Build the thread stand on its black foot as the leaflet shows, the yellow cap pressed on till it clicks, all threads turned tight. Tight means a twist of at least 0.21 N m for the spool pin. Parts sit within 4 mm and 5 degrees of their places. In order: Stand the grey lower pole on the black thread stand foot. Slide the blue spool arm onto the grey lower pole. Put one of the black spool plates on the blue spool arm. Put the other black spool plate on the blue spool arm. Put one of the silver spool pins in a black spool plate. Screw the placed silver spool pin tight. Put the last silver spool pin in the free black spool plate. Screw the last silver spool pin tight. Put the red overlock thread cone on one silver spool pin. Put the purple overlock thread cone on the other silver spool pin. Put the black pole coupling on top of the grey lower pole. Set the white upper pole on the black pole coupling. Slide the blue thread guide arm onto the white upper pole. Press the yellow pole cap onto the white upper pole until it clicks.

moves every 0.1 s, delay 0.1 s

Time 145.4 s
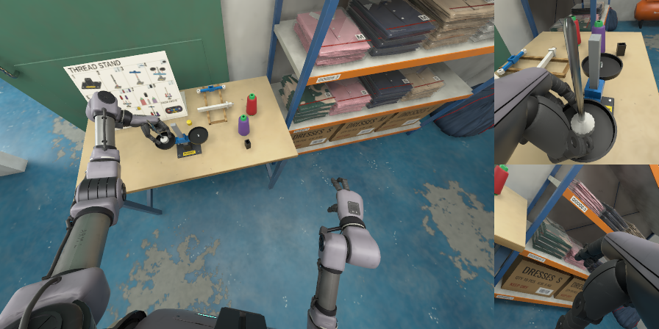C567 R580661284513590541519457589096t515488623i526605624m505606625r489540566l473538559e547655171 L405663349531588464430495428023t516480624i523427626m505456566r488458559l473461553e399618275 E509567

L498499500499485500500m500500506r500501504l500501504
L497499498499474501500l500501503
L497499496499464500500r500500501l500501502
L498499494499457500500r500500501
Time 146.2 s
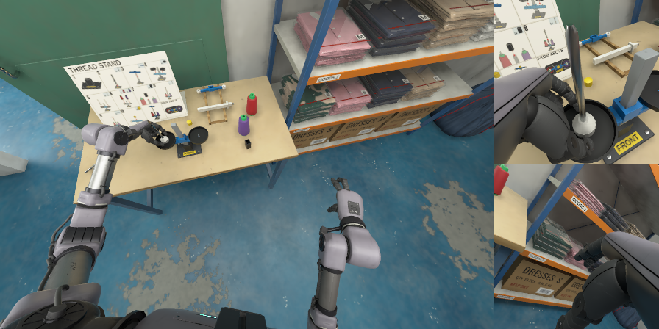C567 R580661284513590541519458589096t515488623i526605624m505606625r489540566l473538559e547655171 L405662348547588500516491402024t515480624i523427626m505456574r489460566l473463559e384633242 E509567

L504500496500449500500
L504500497500447500500
L505500497499446500500
L506501498498446500500
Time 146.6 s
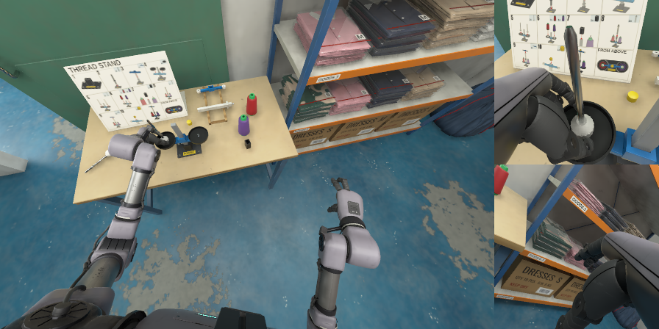C567 R580661284513590541519458589096t515488623i526605624m505606625r489540566l473538559e547655171 L405662347535588534580491441024t515480624i523427626m505456574r489460566l473463559e404648239 E509567

L507501500497447501500
L507501501497451501500
L506501501498457501500i500501500
L505501501498466501500t500496500i500505500
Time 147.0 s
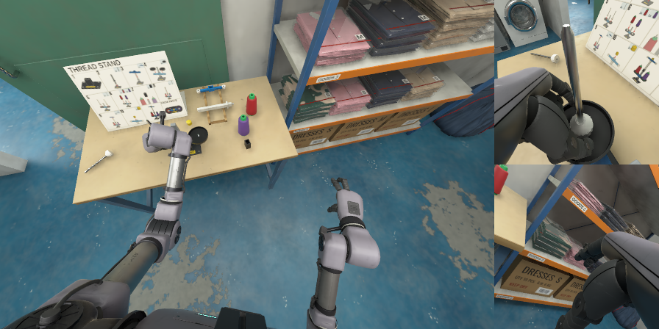C567 R580661284513590541519457589096t515488623i526605624m505606625r489540566l473538559e547655171 L406662347502588547598489515024t515480624i523427626m505456574r489460566l473463559e433649253 E509567

L504501501498475501500t500495500i500506500
L502501501499486500500i500506500
Lt500496500i500500499
L500500499499507500500t500501500i500503499
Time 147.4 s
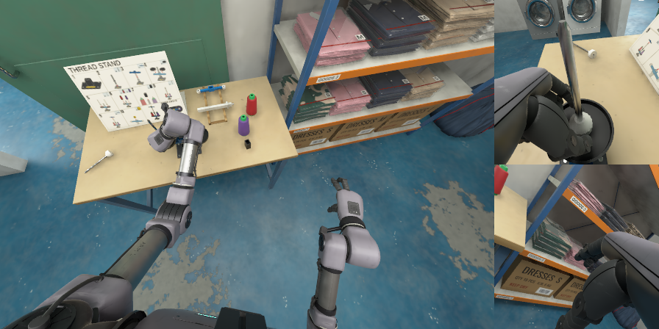C566 R580661284513590541519457589096t515488623i526605624m505606625r489540566l473538559e547655171 L407663347484589543585491551018t515476624i522431626m505456574r489460566l473463559e441644262 E509567

L499500499500518500500t501492498i499511497m500500499r500500499l500499499
L497501498501530500500t501481495i498522494m500500497r500500497l500500498
L495501499501540500500t502472490i497530488l500500497
L495500499501545500500t503471489i497530487m500500497r500500497
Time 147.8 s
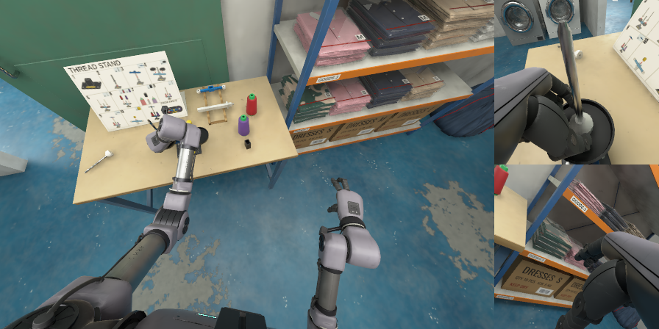C566 R580661284513590541519457589096t515488623i526605624m505606625r489540566l473538559e547655171 L407663347496589546596490528015t515474624i522433625m505456573r489460565l473462558e437648256 E509567

L495500500501547500500t504474491i498527489m500500497r500500497l500500498
L494500501502548500500t505479493i498522491m500500497r500500497l500500498
L494499502502548500500t505483495i498518493m500500497r500500497l500500498
L494499503501547500500t504487497i499514496m500500497r500499497l500500498
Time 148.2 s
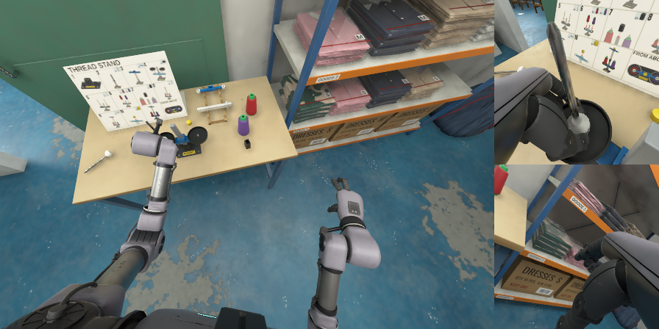C567 R580661284513590541519457589096t515488623i526605624m505606625r489540566l473538559e547655171 L406663347526588539591491459012t513473623i522436625m505456569r489460561l473463555e415651242 E509567

L495499504501547500500t503490498i499510497m500500497r500499497l500499498
L495499504501548500500t502491498i499508498m500500497l500499498
L496500505501547499500t501492498i499506498r500499499
L496499506501547499500m500499498l500499499
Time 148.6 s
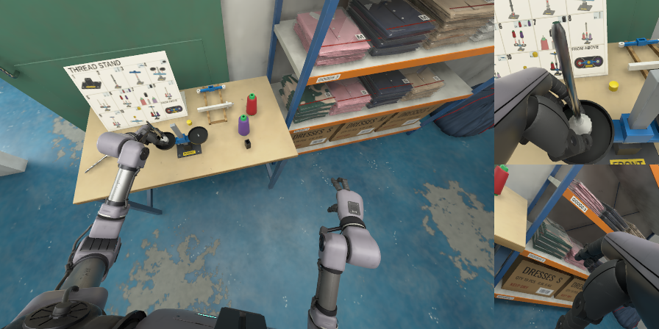C567 R580661284513590541519457589096t515488623i526605624m505606625r489540566l473538559e547655171 L406663347545588513542492410015t516476624i522436625m505456565r488459557l473462553e389638238 E509567

L496499506501547499500t500489498r500498499l500499499
L497499506501547500500t500484496i499511496l500499499
L498498506502547500500t500480495i499516495l500499499
L499498505501540500500
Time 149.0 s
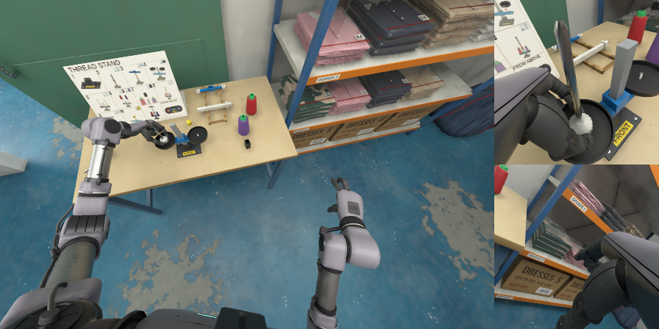C567 R580661284513590541519457589096t515488623i526605624m505606625r489540566l473538559e547655171 L405664348544588481472493404015t517475624i522435625m505455563r488457556l472461551e388629255 E509567

L499498504501531500500t499483495i499515495
L499498503500519500500t499493498i499507498
L499498502500508501500t500501500i500501500
Lt500501500i500500499
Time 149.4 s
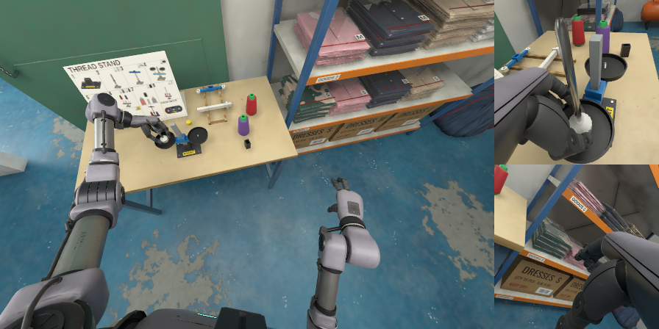C567 R580661284513590541519457589096t515488623i526605624m505606625r489540566l473538559e547655171 L406663349532588465432495427015t517474624i522434625m505455563r488457556l472460551e399619274 E509567

Lt500501500
Lt500501500i500500499
Lt500502500i500499500
Lt500504500i500497500
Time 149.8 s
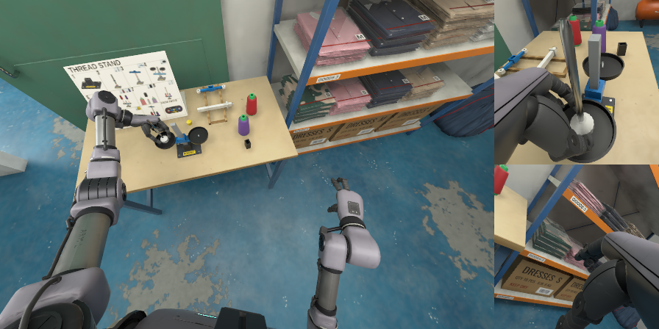C567 R580661284513590541519457589096t515488623i526605624m505606625r489540566l473538559e547655171 L405663349530588465431495428019t517477624i522432625m505455563r488457556l472460551e399618275 E509567

Li500497500
L499500499499495500500t500502500
L498499498499487500500t499500500i500498500m500501505r500502504l500501504
L497499496499476500500m500501506r500501505l501503505
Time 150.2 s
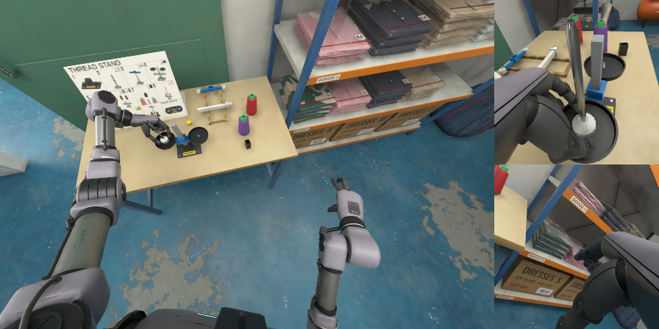C566 R580661284513590541519457589096t515488623i526605624m505606625r489540566l473538559e547655171 L405663349531588465433494426024t517480624i523429625m505455563r488457556l472460551e399619274 E509567

L497499495499467500500t498500500m500500506r500501505l501502506
L498499495499459499500i500499501m500500506r500501505l500501505
L499500495499452499500m500501505r500501505
L501500494500450499500
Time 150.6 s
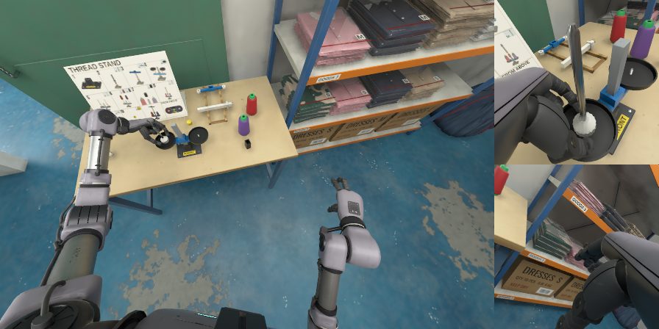C567 R580661284513590541519458589096t515488623i526605624m505606625r489540566l473538559e547655171 L404662348543588481474492404024t515480624i523427625m505456571r489459562l473463558e387628255 E509567

L503500493500450499500
L504500494500449500500
L504500496500447500500
L504500497499448500500
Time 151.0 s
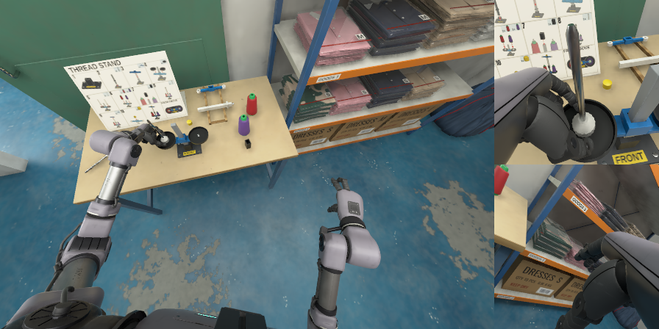C567 R580661284513590541519458589096t515488623i526605624m505606625r489540566l473538559e547655171 L405662347545588516548491413024t515480624i523427626m505457574r489459566l473463559e389639238 E509567

L505500498499447500500
L506500498498446501500m500499501
L507500499498446501500
L507501500498450501500
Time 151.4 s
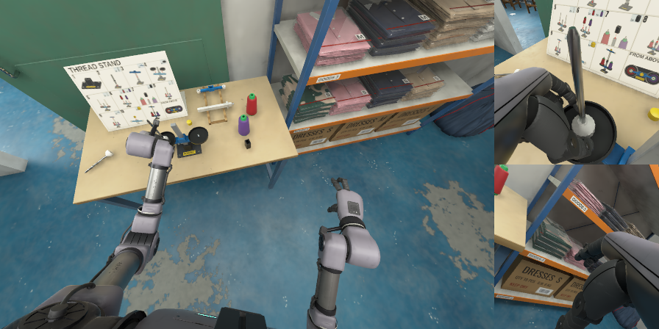C567 R580661284513590541519457589096t515488623i526605624m505606625r489540566l473538559e547655171 L405662346522588542596490473024t515480624i523427626m505457574r489459566l473463559e419651244 E509567

L507502501498454501500
L505501502498463501500t500497500i500505500
L504501501498474501500t500495500i499506500
L502501500498484500500i500506499
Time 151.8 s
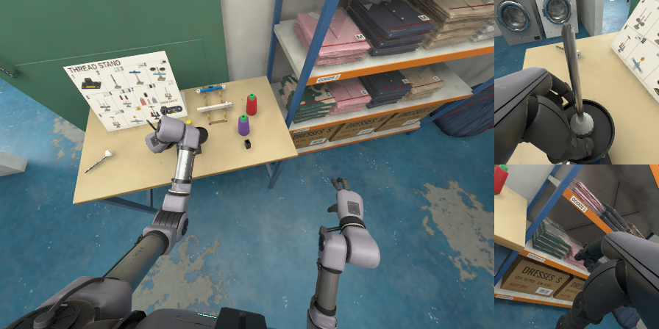C567 R580661284513590541519457589096t515488623i526605624m505606625r489540566l473538559e547655171 L407663347491589545592490538023t515480624i523428626m505456575r489459566l473463559e438646258 E509567

L501500500499494500500t500496500
L500500500500504500500t500501500
L499500499500515500500t501490498i499512497m500500498r500500499l500500499
L497500499500527500500t502478494i498523492m500500497r500500497l500500497
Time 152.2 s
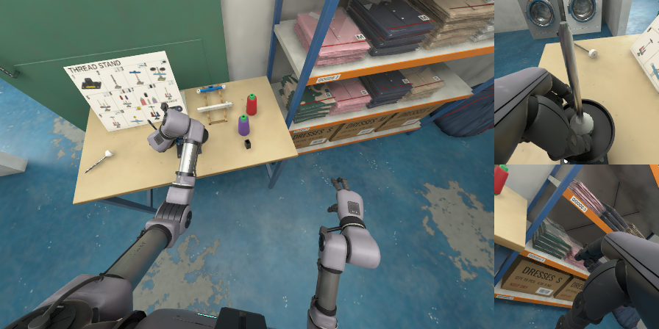C566 R580661284513590541519457589096t515488623i526605624m505606625r489540566l473538559e547655171 L407663347486589543587491548017t515476624i522432625m505456575r489459566l473463559e440644262 E509567

L495501499501538500500t502476492i498525490m500500497
L494501499502545500500t503474492i498526490m500500497r500500497l500500498
L494500500502548500500t503477493i498524491m500500497r500500497l500500498
L495499501501548500500t503480494i498522492m500500497l500500498
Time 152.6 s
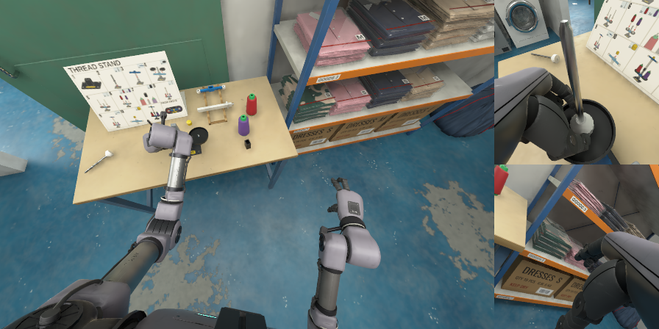C567 R580661284513590541519457589096t515488623i526605624m505606625r489540566l473538559e547655171 L406663347510589545600490498013t514473624i522435625m505456571r489459562l473462556e429651249 E509567

L495500502501548500500t503483495i498518494m500500497r500500497l500500498
L496500503502547499500t503488497i499514496m500500497l500499498
L496500503502547499500t503491498i499511497m500500497r500499497l500499498
L497500504501548499500t502493499i499509498m500500497l500499498
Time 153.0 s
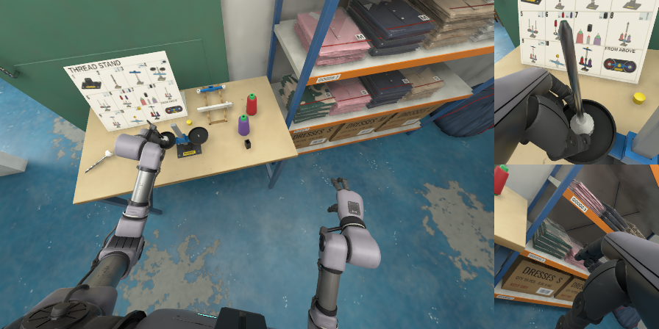C567 R580661284512590541519457589096t515488623i526605624m505606625r489540566l473538559e547655171 L405663347537588529573491433014t514474624i522435626m505456567r488459559l473462554e401646238 E509567

L498500505501547499500t501495499i499508498
L498499506501547499500t501495499i500507498m500499499r500499499l500499499
L499499505501546499500t501495499i500505498r500499500l500499500
L499499505501547499500t500495499m500500502r500500501l500500501
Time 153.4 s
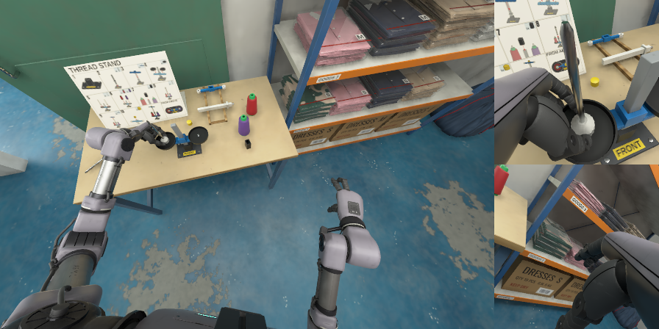C567 R580661284513590541519457589096t515488623i526605624m505606625r489540566l473538559e547655171 L405663348548588498511492401016t515476624i522435626m505456564r488458557l473461552e385633243 E509567

L500499506502548500500t500492498i499507498
L502498505502542500500t500488497i499512497m500500501
L502498503500532499500t501482495i499518494m500500499l500499500
L502498501500521500500t500492498i499509497m500500499
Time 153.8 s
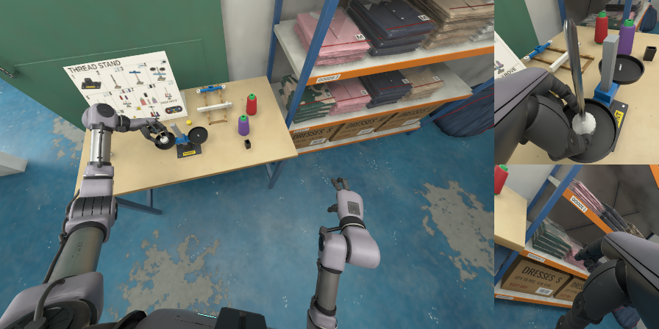C566 R580661284513590541519457588096t515488623i526605624m505606625r489540566l473538559e547655171 L405663349537588471446495416015t516475624i522434625m505456566r488458558l473461553e394624266 E509567

L501499500500510500500t501501501i500500499m500500501l500501500
Lt501502501i500499500m500500501l500501500
Lt501502500
Lt500502500i500499500
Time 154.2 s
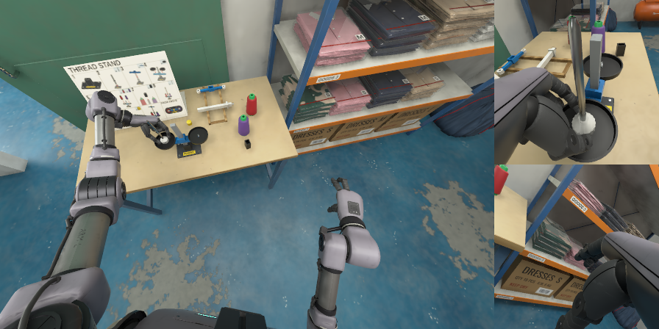C567 R580661284513590541519457589096t515488623i526605624m505606625r489540566l473538559e547655171 L405663349531588464430495429017t516476625i522432625m505455566r488458558l473461552e400618276 E509567

hold
Lt500504500i500496500
Lm500500501r500500501l500500501
Li500497500m500501504r500501504l500501504
L500499500500497501500t499501500i500498500m500501505r500501505l500501505
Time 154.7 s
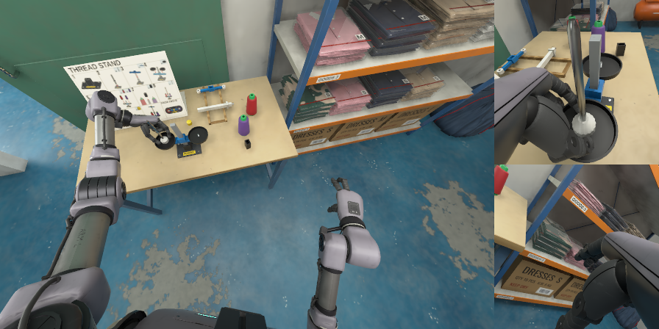C567 R580661284513590541519457589096t515488623i526605624m505606625r489540566l473538559e547655171 L405663349531588464430495429023t516480624i523429625m505455566r488458558l473461553e400618276 E509567

L499499500500489501500m500500505r500501505l500501504
L498499498500480501500m500500504r500501504l500500503
L498499496499470500500m500500503l500500502
L498499495499461500500r500500502
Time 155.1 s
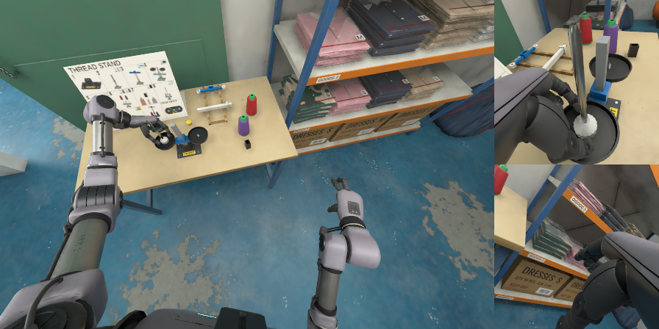C566 R580661284513590541519457589096t515488623i526605624m505606625r489540566l473538559e547655171 L405662349535589469443494418025t515481624i523427625m505456572r489460564l473462558e395623268 E509567

L499500495500455500500
L500500494500452499500
L502500494500450499500
L503500495500451499500
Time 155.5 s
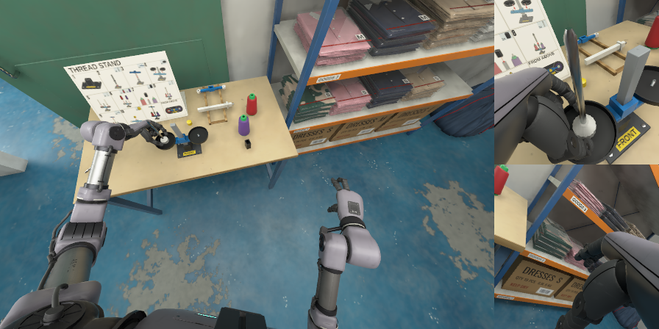C567 R580661284513590541519458589096t515488623i526605624m505606625r489540566l473538559e547655171 L404662348546588495505492400025t515481624i523427625m505456574r489460566l473462559e384632245 E509567

L504500496500448499500
L504500496500448500500
L504501497499448501500
L505501497499446501500
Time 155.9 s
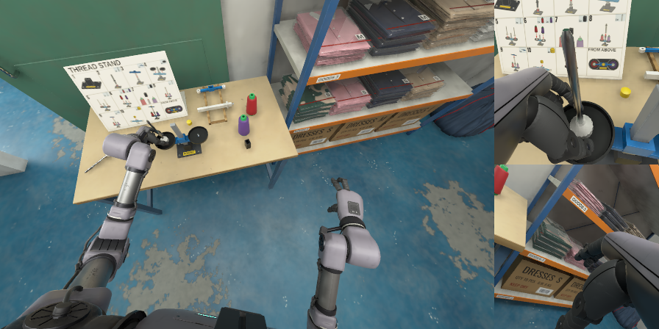C567 R580661284513590541519458589096t515488623i526605624m505606625r489540566l473538559e547655171 L405662347538588529572491431025t515481624i523427625m505456574r489460566l473462559e400645238 E509567

L507501499498448501500
L507501500498449500500
L507501501498453501500
L506502501498460501500t500497500i500502500
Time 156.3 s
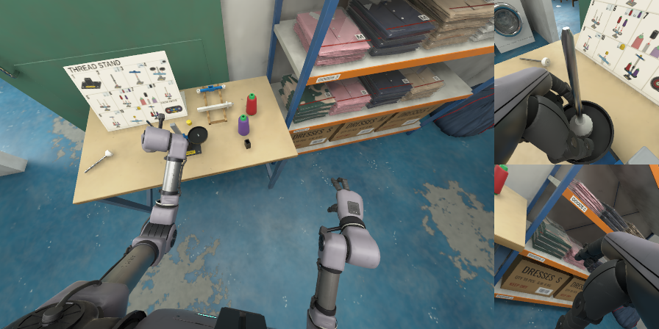C567 R580661284513590541519457589096t515488623i526605624m505606625r489540566l473538559e547655171 L406662347507588547599490505025t515481624i523427625m505456574r489460566l473462559e430650250 E509567

L504502501498470501500t500495500i500505500
L503501501498480501500t500495500
L501500500499490500500t500495500i500504500
L500500500499500500500t500497499
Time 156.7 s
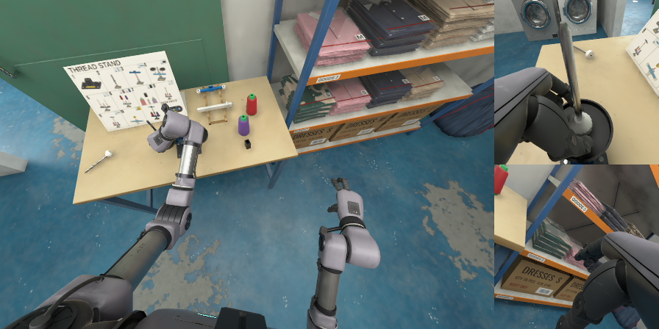C567 R580661284513590541519457589096t515488623i526605624m505606625r489540566l473538559e547655171 L407663347484589543586491550018t515477624i522431626m505456574r489460566l473462559e441644262 E509567

L499500499500511500500t501487496i499513496m500500498r500500498l500500499
L498501499500522500500t502481494i499520493m500500497r500500497l500500497
L496501499500534500500t501490498i499511497m500500497r500500497
L494500499501543500500t501488497i499513496m500500497r500500497l500500498
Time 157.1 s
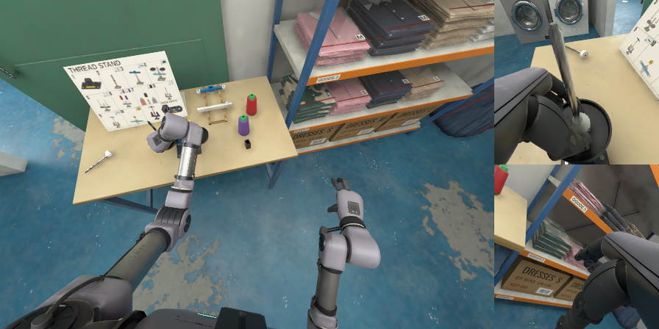C567 R580661284513590541519457589096t515488623i526605624m505606625r489540566l473538559e547655171 L407663347491589545593491536013t515473623i522434625m505456572r489460564l473462558e439647258 E509567

L494500499501546500500t502485496i499516495m500500497r500500497l500500498
L494499500501548500500t502482495i498518494m500500497r500500497l500500498
L494499502501548500500t502479494i498519493m500500497r500500497l500500498
L494499503502548500500t502478493i498520493m500500497r500499497l500499498
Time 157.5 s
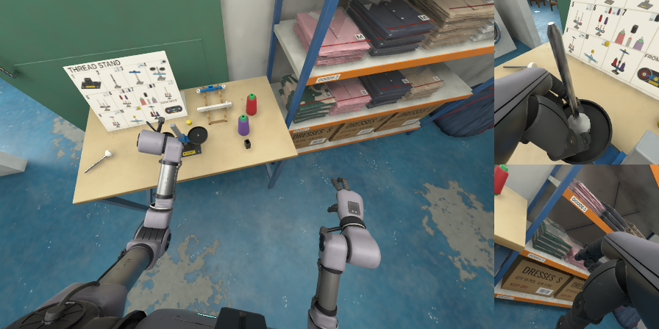C567 R580661284513590541519458589096t515488623i526605624m505606625r489540566l473538559e547655171 L406663347521589541595491470013t515473624i522435625m505456568r489460560l473462555e420651244 E509567

L494499503502548500500m500500497r500499497l500499498
L494499503501548500500t503479494i499517494m500500497l500499498
L495499504501546500500t503481494i499516494m500499498r500499499l500499498
L495499506501547499500t502483495i499514495
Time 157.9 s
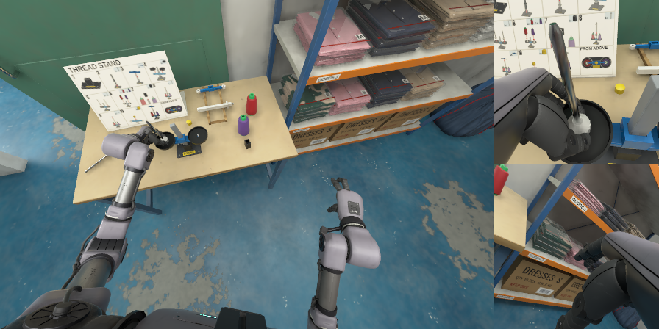C567 R580661284513590541519458589096t515488623i526605624m505606625r489540566l473538559e547655171 L406663347543588518551492415013t515474624i522436625m505456564r488459557l473461552e392641238 E509567

L495500506500546499500t501485496i499512496m500499499r500499499l500499499
L496499507501547500500t501486497i499511497
L497498507502547500500
L498498506502545500500i499511497
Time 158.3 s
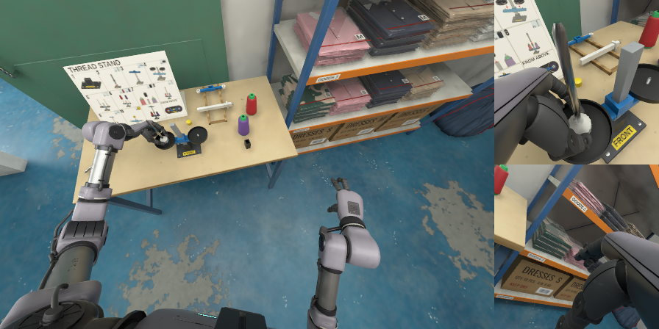C567 R580661284513590541519457589096t515488623i526605624m505606625r489540566l473538559e547655171 L405663348545588486483493402015t516475624i522435625m505455563r488457556l472460551e386630251 E509567

L499498505501537500500t498486496i499511496
L500498504500527500500t498491498i499508498
L499498502500514501500t500498499i500502499
L498498501500505501500t500501500i500501500
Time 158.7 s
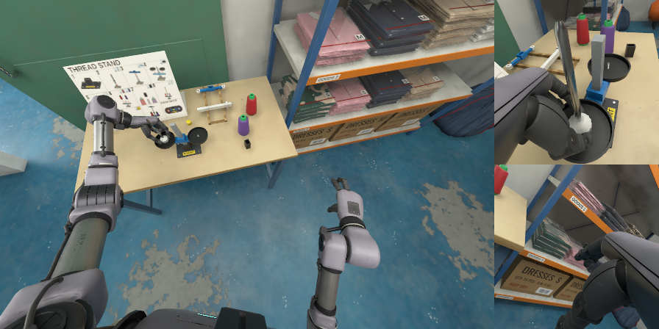C567 R580661284513590541519457589096t515488623i526605624m505606625r489540566l473538559e547655171 L406663349533588466434495425015t517474624i522434625m505455563r488457556l472460551e398620273 E509567

L498499501t500501500i500500499
Lt500501500i500501500
Lt500501500i500500499
Lt500503500i500498500
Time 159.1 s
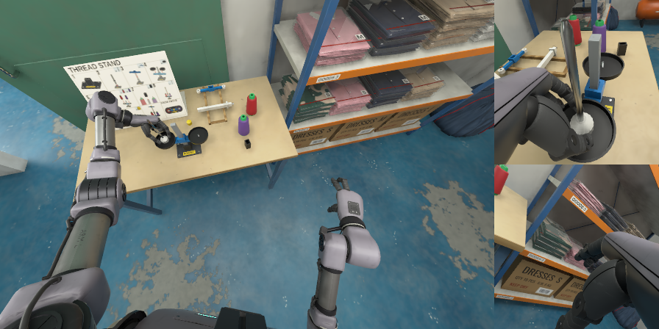C567 R580661284513590541519457589096t515488623i526605624m505606625r489540566l473538559e547655171 L405663349530588464431495428018t517476624i522432625m505455563r488457556l472460551e399619275 E509567

Lt499505500i500495500m500501504r500501503l500501503
Lt499504500i501495500m500501506r500501505l500501504
Lt499502500i500497500m500500506r500501505l500501504
L499500500500494500500m500500506r500501506l500501505
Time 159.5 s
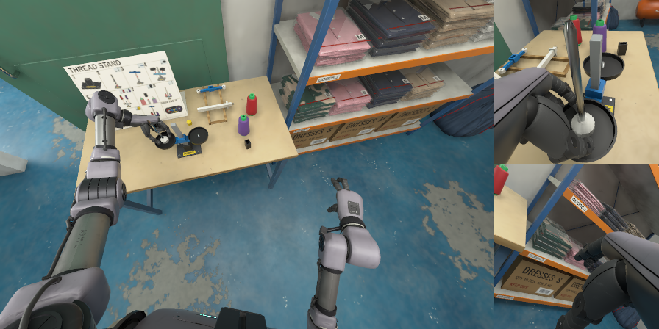C567 R580661284513590541519457589096t515488623i526605624m505606625r489540566l473538559e547655171 L405663349530588464431494428024t516480624i523427625m505456566r488458558l473461553e399619275 E509567

L499499499500485500500t499500500m500501505r500501505
L497499496499474500500m500501504r500501504l500501503
L497499495499465499500m500500502
L498499494499457499500
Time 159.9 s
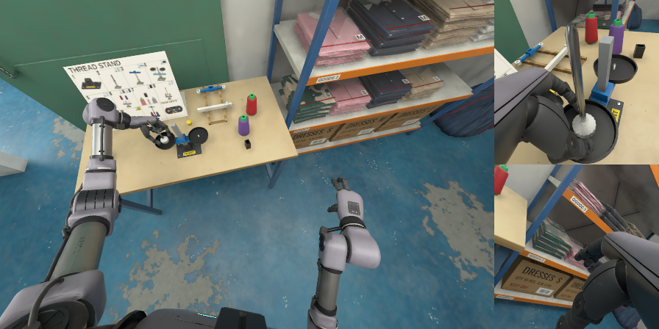C566 R580661284513590541519457589096t515488623i526605624m505606625r489540566l473538559e547655171 L405663349537588471449493414024t515481624i523426625m505457573r489460565l473462558e393625265 E509567

L500500494499453500500
L502500494500450499500
L503500495501451499500
L504500495500449499500
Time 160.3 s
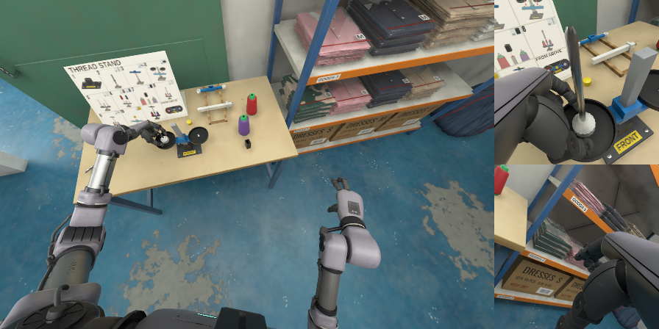C567 R580661284513590541519458589096t515488623i526605624m505606625r489540566l473538559e547655171 L404662348547588500515492401025t515481624i523426625m505456574r489460566l473462559e384633242 E509567

L504500496500447500500
L504500497499446500500
L505500497499447500500
L506501498498447501500
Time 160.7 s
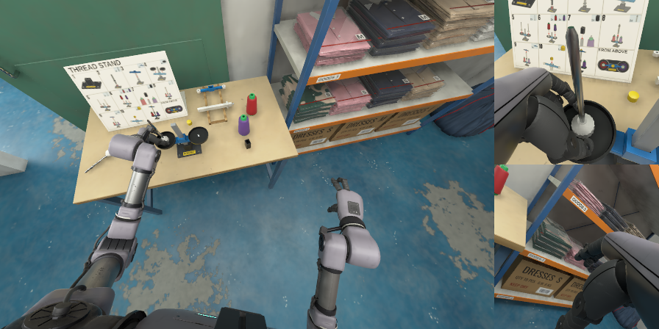C567 R580661284513590541519458589096t515488623i526605624m505606625r489540566l473538559e547655171 L405662347535588533580491441025t515481624i523426625m505456574r489460566l473462559e404648239 E509567

L507501499498448501500
L507501501498451501500
L506501501498456501500
L505501501498465501500t500496500i500503500
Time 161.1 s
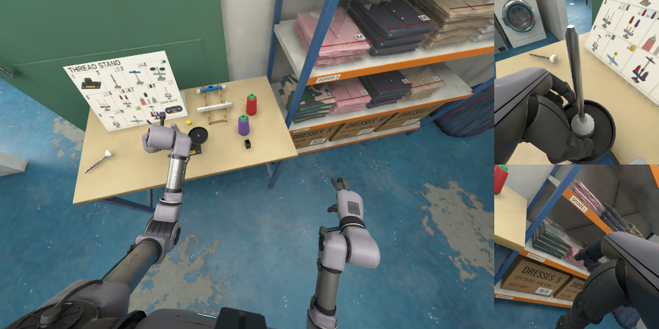C567 R580661284513590541519457589096t515488623i526605624m505606625r489540566l473538559e547655171 L406662346503588547599490513025t515481624i523426625m505456574r489460566l473462559e433650252 E509567

L504501501498476500500t500495500i500504500
L502501501499486500500
Lt500496500i500504500
L500500499499507500500t500496500
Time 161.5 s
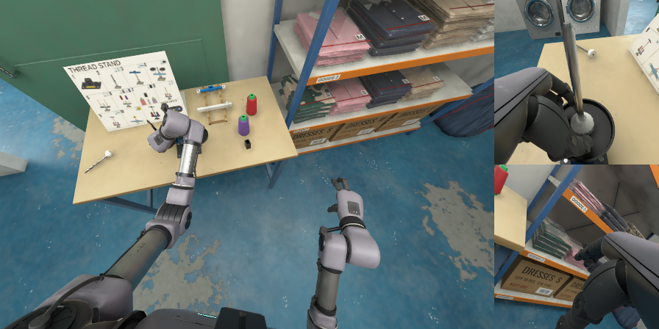C566 R580661284513590541519457589096t515488623i526605624m505606625r489540566l473538559e547655171 L407663347484589543586490550018t515477624i523430625m505456574r489460566l473462559e440644262 E509567

L499500499500518500500t500499500i500501500
L496501499501529500500t500491498i499509498m500500499r500500499
L494501499501540500500t502479494i498521493m500500497r500500497l500500498
L494500499501546500500t503471489i498528488
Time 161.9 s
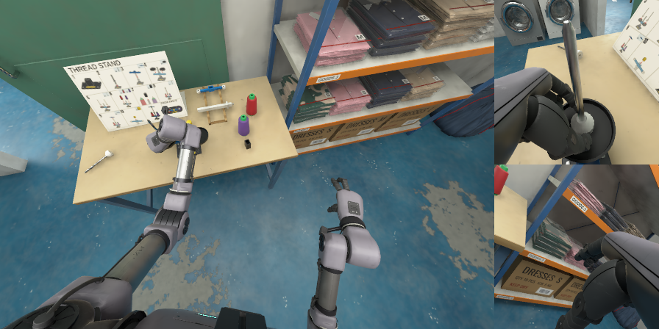C567 R580661284513590541519457589096t515488623i526605624m505606625r489540566l473538559e547655171 L407663347495589546596490528015t515474624i522432625m505456574r489460566l473462559e437648256 E509567

L495500500501547500500t503474491i498525490m500500497r500500497l500500497
L495499502501547500500m500500497r500500497
L495499502502547500500t505477492i498524491m500500497l500500498
L495500503502547500500t505479493i498522492m500500497r500500497l500500498
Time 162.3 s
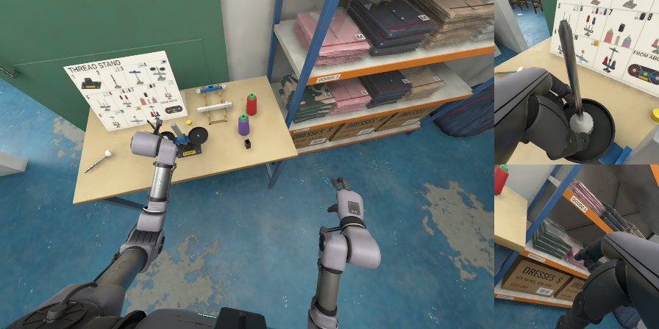C567 R580661284513590541519458589096t515488623i526605624m505606625r489540566l473538559e547655171 L406663347526588538591491459012t513472624i522433625m505456570r489460562l473462556e415650242 E509567

L496500503501547500500t505482495i499519494m500500497l500500498
L497500504501547499500t504483496i498518495m500500497r500499497l500499498
L497499505501548499500t504485496i499517495m500500497l500499498
L498500506501547499500t504486496i499515495l500499498
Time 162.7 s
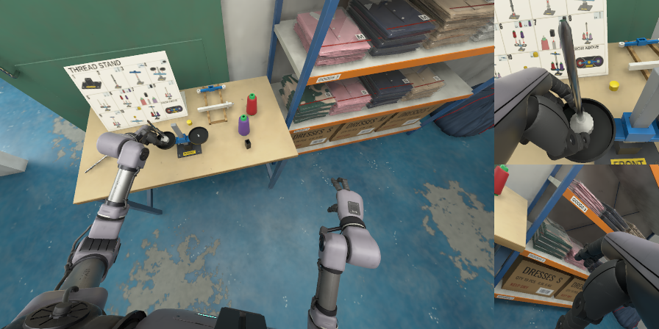C567 R580661284513590541519457589096t515488623i526605624m505606625r489540566l473538559e547655171 L405663347545588513541492409013t514472624i522433625m505456566r489460558l473462553e389638238 E509567

L499500506501547499500t503488497i499513496m500499498r500499499
L500499506501547500500t502489498i499512497l500499499
L501499506501547500500t502486496i499514496r500499499l500499499
L502499505501541499500t501485496r500499499l500499499
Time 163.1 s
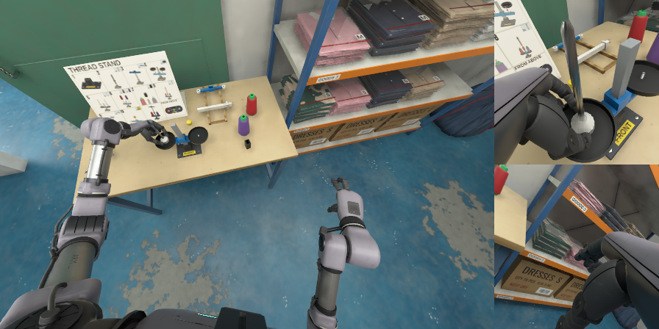C567 R580661284513590541519457589096t515488623i526605624m505606625r489540566l473538559e547655171 L405663348543588481472493404015t516474624i522433625m505455563r488458556l472461551e388629254 E509567

L502498503501530500500t501487496i499513496
L502499501500519500500t500494499i499506499
L501499500499508500500t500501500i500501500r500501501l500500501
Li500499500
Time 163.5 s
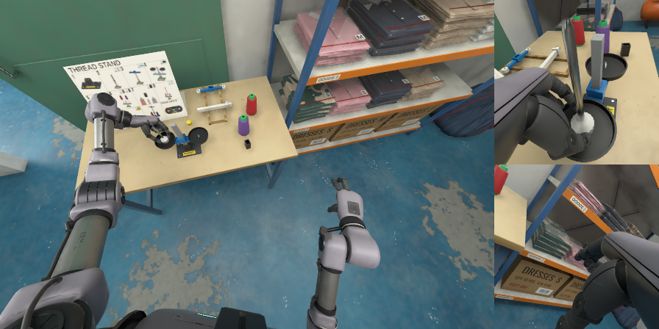C567 R580661284513590541519457589096t515488623i526605624m505606625r489540566l473538559e547655171 L405663349531588465432496427015t515473624i522432625m505455563r488457556l472460550e399619274 E509567

Lt501501500
Lt500501500i500500499
Lt500502500i500499500
Lt500506500i500495500m500500502r500500501l500501501
Lt500505500m500501506r500501505l500501504
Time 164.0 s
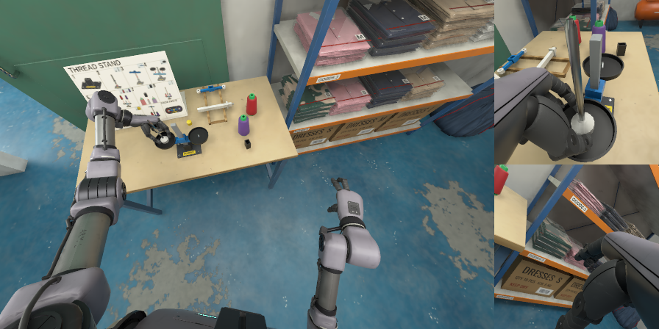C567 R580661284513590541519457589096t515488623i526605624m505606625r489540566l473538559e547655171 L405663349531588464431495428018t516476624i523430625m505455563r488458557l472460551e400618275 E509567

Li500498500m500502507r500501505l500501504
L500500500500495500500t499501500m500501507r500501506l500501505
L499499499500488501500m500500505r500501505l500501504
L497499497500478501500
